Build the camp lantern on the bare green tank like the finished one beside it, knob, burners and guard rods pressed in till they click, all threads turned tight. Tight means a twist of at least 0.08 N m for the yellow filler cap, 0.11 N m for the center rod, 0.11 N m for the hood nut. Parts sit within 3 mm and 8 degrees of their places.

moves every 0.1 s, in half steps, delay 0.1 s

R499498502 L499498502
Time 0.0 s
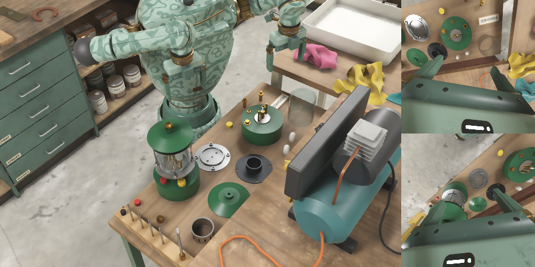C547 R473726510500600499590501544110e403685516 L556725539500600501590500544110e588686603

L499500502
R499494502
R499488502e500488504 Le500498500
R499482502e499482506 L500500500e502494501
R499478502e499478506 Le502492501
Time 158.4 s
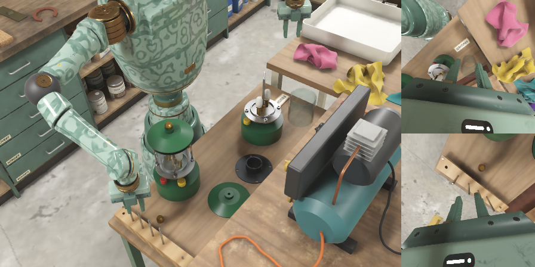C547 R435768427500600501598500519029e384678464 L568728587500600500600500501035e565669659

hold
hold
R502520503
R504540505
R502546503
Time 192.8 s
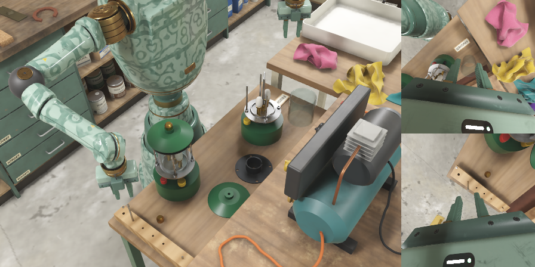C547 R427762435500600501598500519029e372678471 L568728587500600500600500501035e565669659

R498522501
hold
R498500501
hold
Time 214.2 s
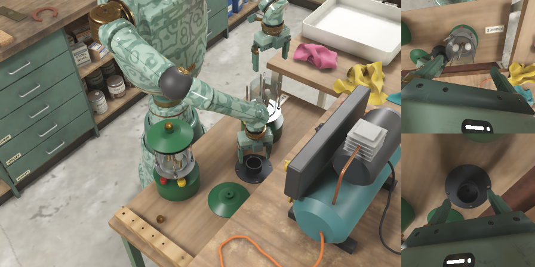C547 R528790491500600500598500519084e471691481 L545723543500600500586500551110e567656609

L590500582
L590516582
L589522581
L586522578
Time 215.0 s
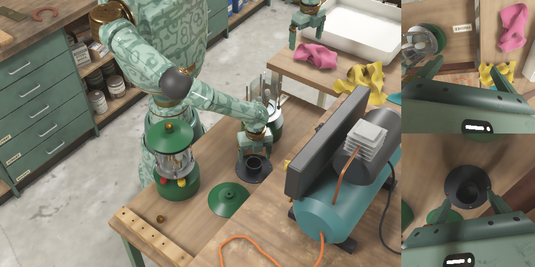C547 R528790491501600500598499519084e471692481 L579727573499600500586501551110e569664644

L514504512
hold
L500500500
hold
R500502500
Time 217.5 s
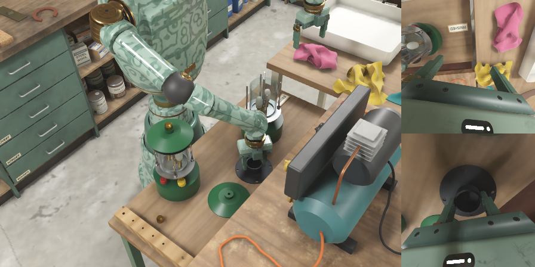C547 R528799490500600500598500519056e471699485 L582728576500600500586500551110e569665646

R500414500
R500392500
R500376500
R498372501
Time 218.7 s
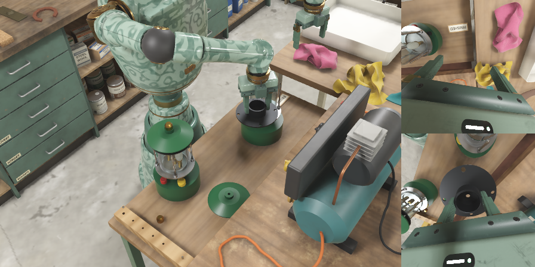C547 R530732498501600500598499518056e465654477 L582728575500600500586500551110e569665646

R523430603501502502500
R525440606
R526452611
R525470606
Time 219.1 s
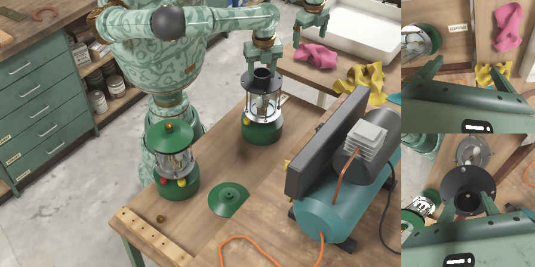C547 R536716521500600500599500517056e474644491 L582728576500600500586500551110e569665646

R518510577500502500500
R510546543
R505554516
R500540503
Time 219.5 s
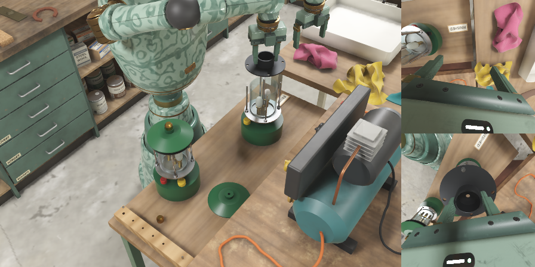C547 R539718535499600500599501516056e480647498 L582728576500600500586500551110e569665646

R497520500
hold
hold
hold
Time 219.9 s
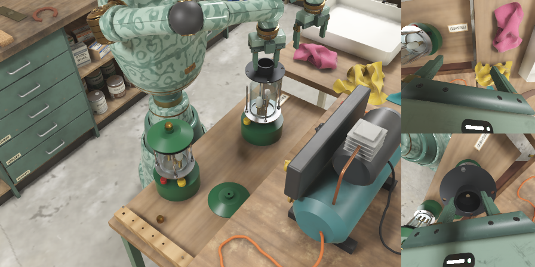C547 R539724536500600500599500516056e481650498 L582728576500600500586500551110e569665646

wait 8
R498500501
R498504501
R498508501
R498510501
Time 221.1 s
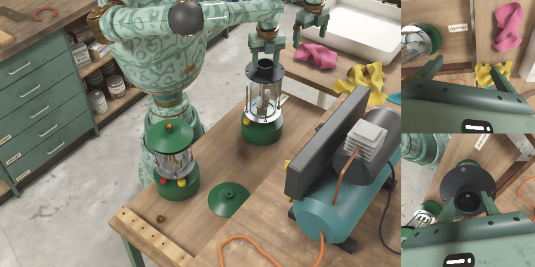C547 R539725536500600500599500516056e481650498 L582728576500600500586500551110e569665646

R498510501
R498510501
R498510501
R498510501
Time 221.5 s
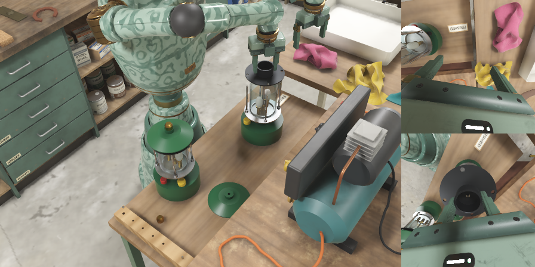C547 R539728536500600500599500516056e481652498 L582728576500600500586500551110e569665646

R500510500
R500510500
R499508498
R497508500
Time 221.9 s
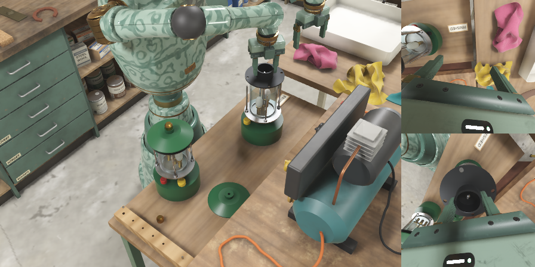C547 R539730536500600500599500516056e482653498 L582728576500600500586500551110e569665646

R498510501
R500510500
R500510500
R498508501
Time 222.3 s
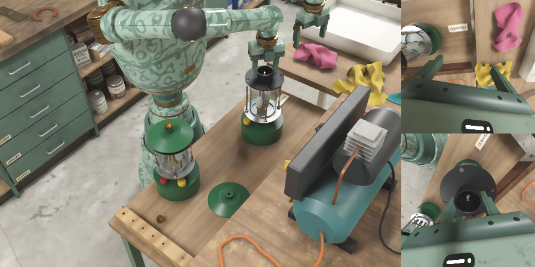C547 R539733536500600500599500517056e482655498 L582728576500600500586500551110e569665646

R498508501
R498510501
R500510500
R500510500
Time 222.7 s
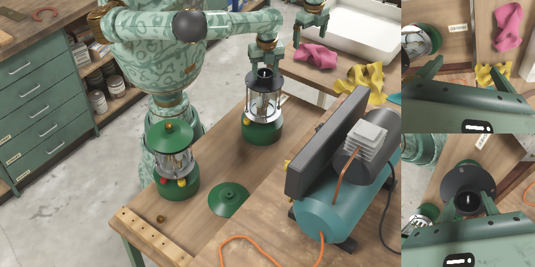C547 R539735536500600500599500516056e483656498 L582728576500600500586500551110e569665646

R497510500
R497510500
R500510500
R500510500
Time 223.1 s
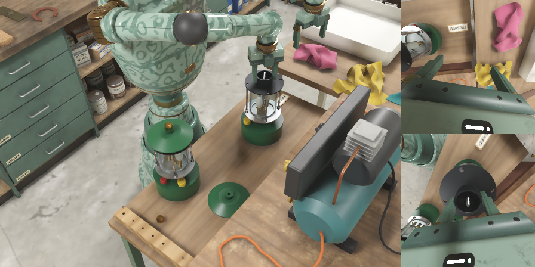C547 R539738536500600500599500517056e483658497 L582728576500600500586500551110e569665646

R498508501
R498508501
R498512501
R498518501
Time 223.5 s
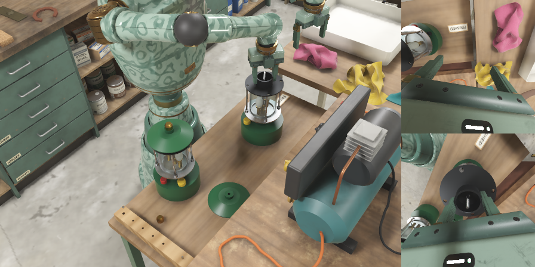C547 R539739536500600500599500516056e483659498 L582728576500600500586500551110e569665646

R500498500
hold
hold
hold
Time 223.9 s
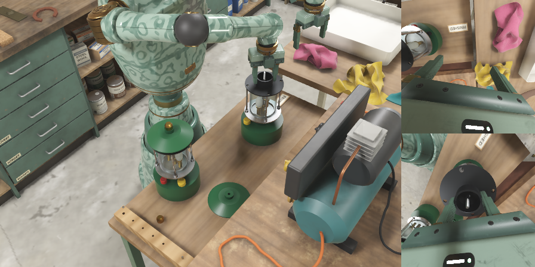C547 R539739536499600500599501516056e483659498 L582729575500600500586500551110e569665646

hold
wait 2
R497500500
R497504500
R498508501
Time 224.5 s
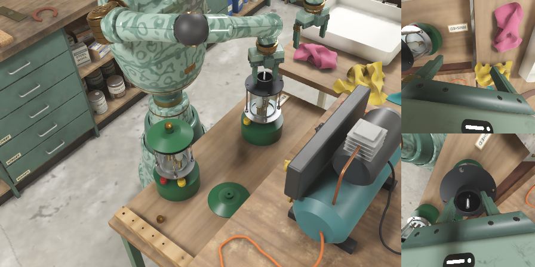C547 R539739536500600500599500516056e483659498 L582728576500600500586500551110e569665646

R500512500
R500516500502498499500
R500498500500500500500
R500498500502500499500
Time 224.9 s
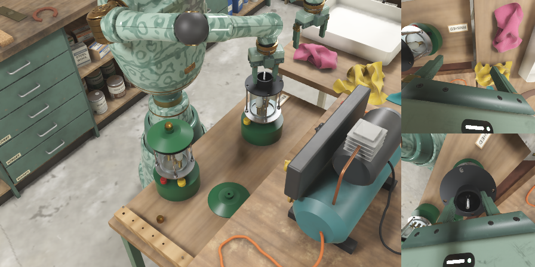C547 R539739536499600499599501517056e484659498 L582728576500600500586500551110e569665646

R500498500503500498500
hold
hold
hold
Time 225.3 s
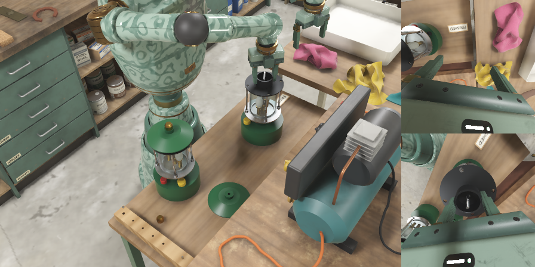C547 R539739536500600500599500517056e483659498 L582728576500600500586500551110e569665646

R498490501
R498484501502500499500
R500486500
R499494498
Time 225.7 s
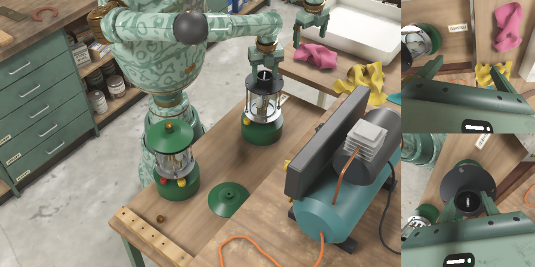C547 R539737536500600500599500517056e483658497 L582728576500600500586500551110e569665646

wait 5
R498498501
R498500501
R498504501
R498508501
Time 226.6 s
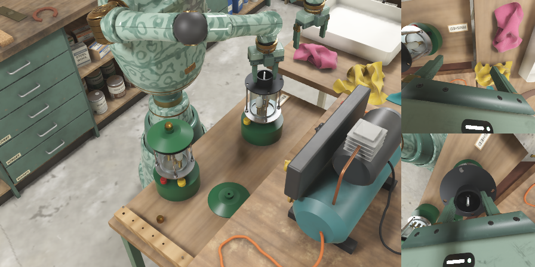C547 R539737536500600500599500517056e483658497 L582728576500600500586500551110e569665646

R498508501
R498508501
R498510501
R497514500
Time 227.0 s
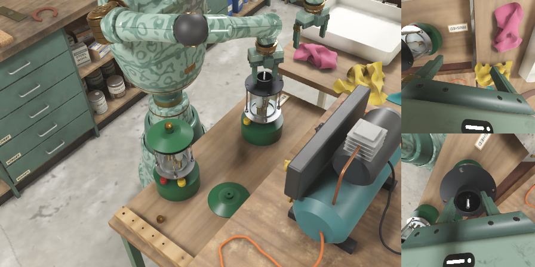C547 R539739536501600500599499517056e483659497 L582728576500600500586500551110e569665646

R497518500
R500498500
hold
hold
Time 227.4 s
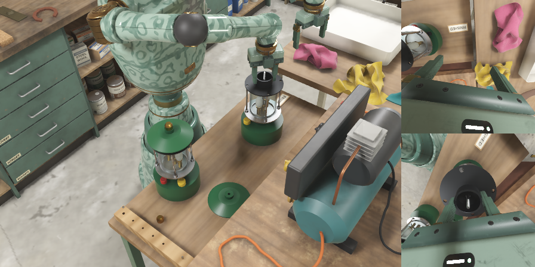C547 R539739536500600500599500517056e483659497 L582729576500600500586500551110e569665646

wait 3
R497500500
R497502500
R497504500
R498510501
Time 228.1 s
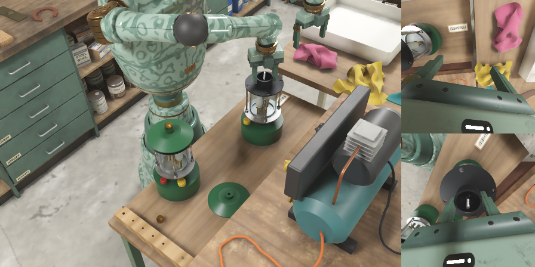C547 R539739536500600500599500517056e483659497 L582728576500600500586500551110e569665646

R498514501
R500498500
hold
R500498500
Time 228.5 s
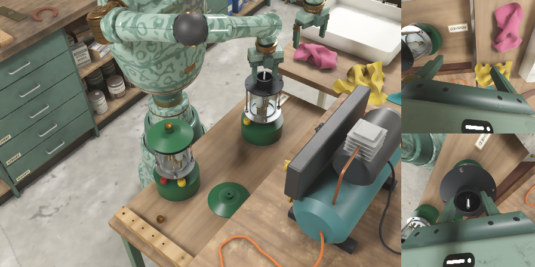C547 R539739536500600500599500517056e483659497 L582729576500600500586500551110e569665646

hold
hold
hold
R497490500
R497484500
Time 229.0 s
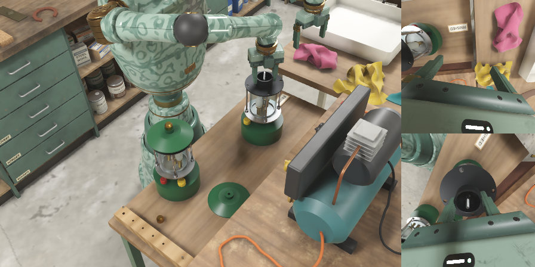C547 R539739536500600500599500517056e483659497 L582728576500600500586500551110e569665646

R498486501
hold
hold
hold
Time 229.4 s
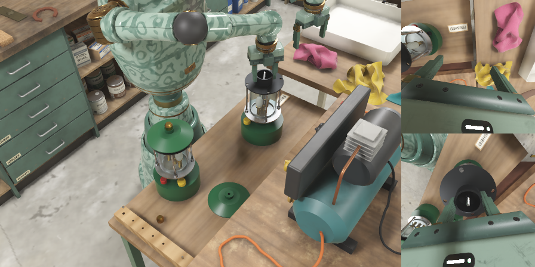C547 R539737536500600500599500517056e483657497 L582728576500600500586500551110e569665646

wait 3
R499498498500504500500
R500500497500508500500
R500504497500510500500
R499508498
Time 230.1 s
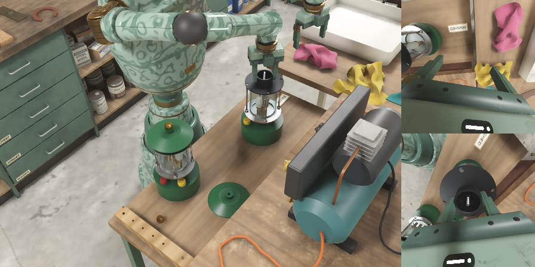C547 R539737536500600500599500513056e483658497 L582728576500600500586500551110e569665646

R500510500
R500510500
R500510500
R499510498
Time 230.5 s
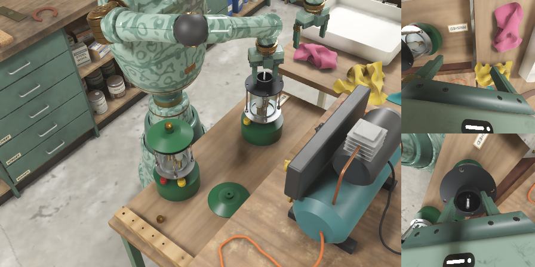C547 R539739536500600500599500511056e483659497 L582728576500600500586500551110e569665646

R499510498
R500508500
hold
hold
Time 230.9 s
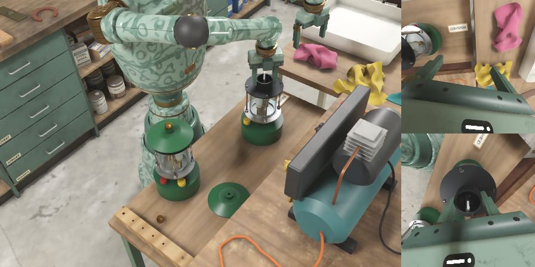C547 R539741536500600500599500511056e484660497 L582728576500600500586500551110e569665646

hold
R499500498
R499498498
hold
R500498500500500500516
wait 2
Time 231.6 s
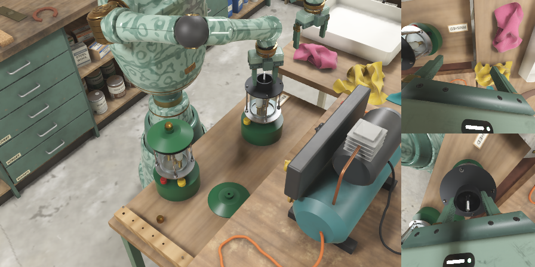C547 R539741536500600500599499511070e483660497 L582728576500600500586500551110e569665646

hold
hold
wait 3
R494498519
R492498539
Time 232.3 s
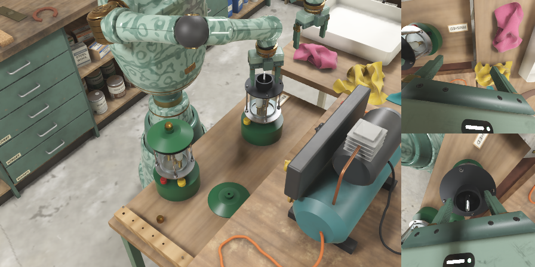C547 R539741536500600500599500511072e483660497 L582728576500600500586500551110e569665646

R488496554
R488496557
R487496550
R491498537
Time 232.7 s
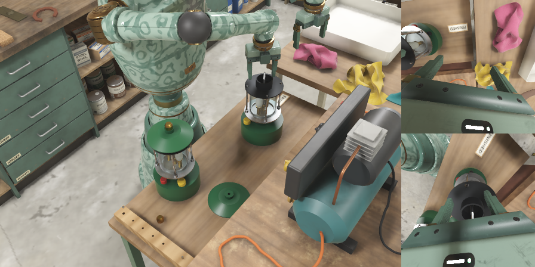C547 R537740545500600500599500511072e486659502 L582728576500600500586500551110e569665646

R496498521
hold
hold
R499500498500500500460
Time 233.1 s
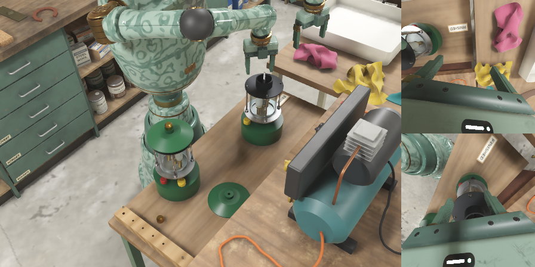C547 R536740551500600500599500511072e487659504 L582728576500600500586500551110e569665646

R500500500500500500460
R500498500500500500460
R498498501500500500467
hold
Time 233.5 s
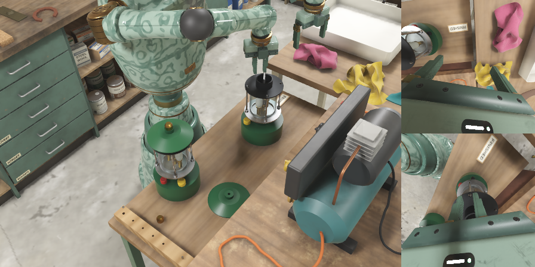C547 R537740550500600500599500511008e487659504 L582728576500600500586500551110e569665646

hold
R500500500
R500506500
R500514500
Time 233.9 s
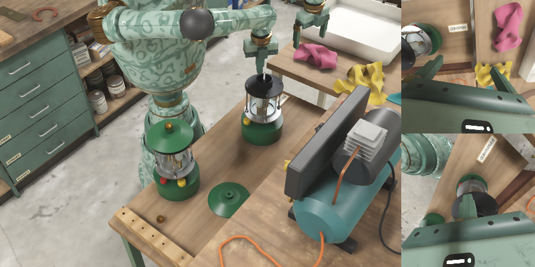C547 R537741550500600500599500511000e487660504 L582728576500600500586500551110e569665646

R497516500
R498516501
R498518501
R497524500
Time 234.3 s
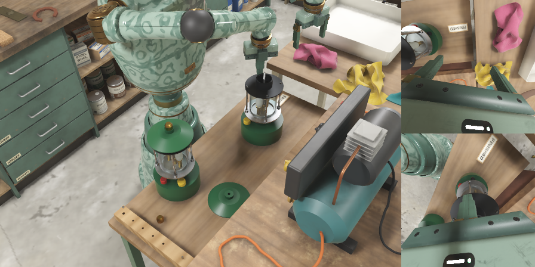C547 R537742550501600500599499511000e487661504 L582728576500600500586500551110e569665646

hold
hold
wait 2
R497504500
R504486499
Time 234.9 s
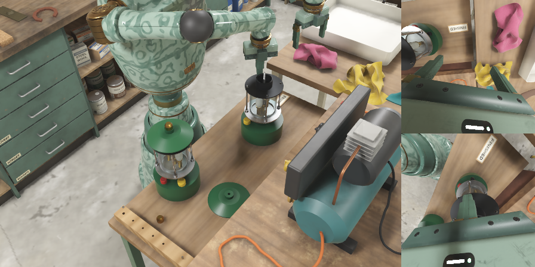C547 R537742550502600501599498511000e487661504 L582728576500600500586500551110e569665646

R534480495
R563482487
R570494467
R562502446
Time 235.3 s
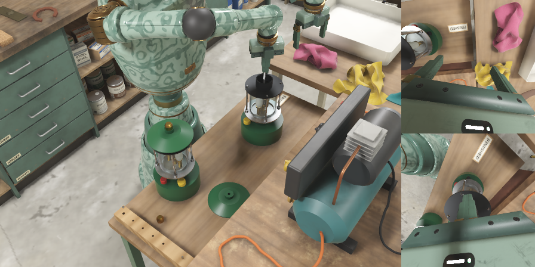C547 R545739548500600500599500511000e489662509 L582728576500600500586500551110e569665646

R538504441
R518502451
R504500472
hold
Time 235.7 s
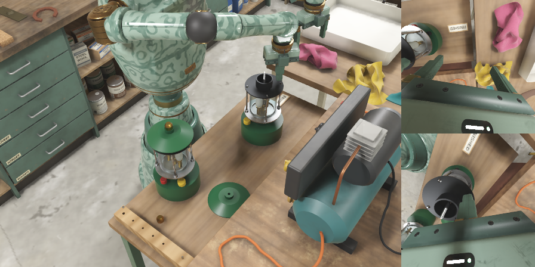C547 R553740538500600501599500511000e490665509 L582728575500600500586500551110e569665646

R500506500
R500512500
R498516501
R498516501
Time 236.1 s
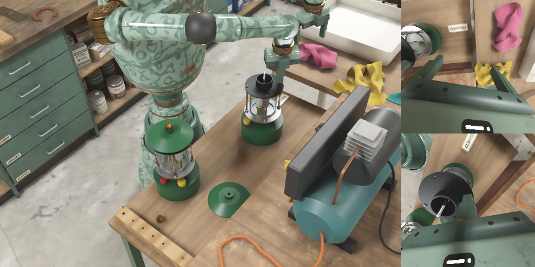C547 R553741537500600500599500511000e489665508 L582728576500600500586500551110e569665646

R498518501
R498524501
hold
hold
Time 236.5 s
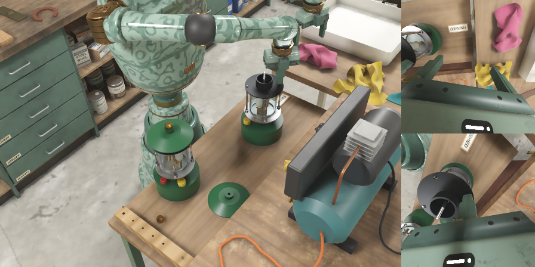C547 R553742537501600500599499511000e490666508 L582728576500600500586500551110e569665646

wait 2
R498504501
R498486494
R496480465
R486482435
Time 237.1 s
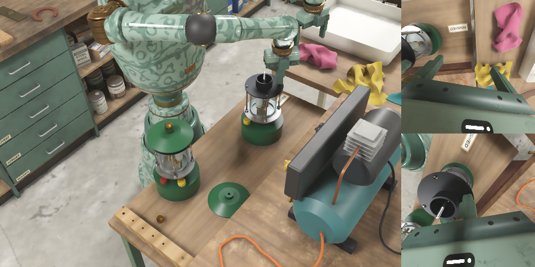C547 R553742537500600500599500511000e489665508 L582729576500600500586500551110e569665646

R460494427
R440500437
R440502460
R453502481
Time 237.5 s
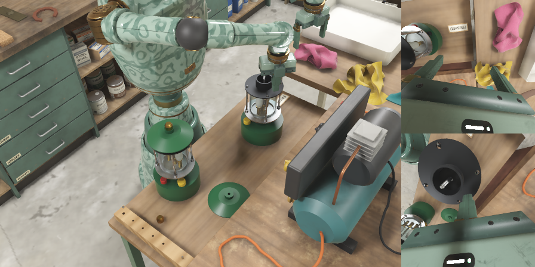C547 R544740522501600500599499511000e481661492 L582728575500600500586500551110e569665646

R474500495
R490502500
R498508501
R500514500
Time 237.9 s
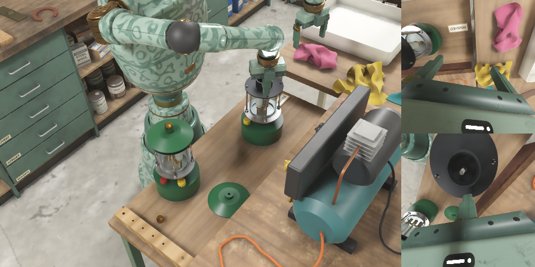C547 R539740521501600500599499511000e479660490 L582728576500600500586500551110e569665647

R500516500
R498516501
R498518501
R498524501
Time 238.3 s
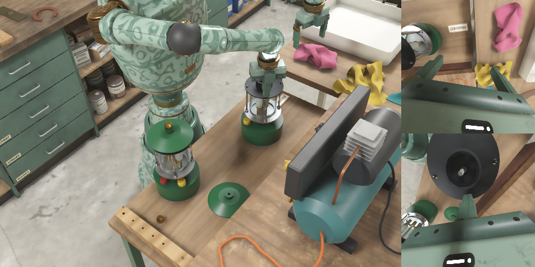C547 R539742521501600500599499511000e479661490 L582728576500600500586500551110e569665646

hold
hold
hold
R498504501
R494486502
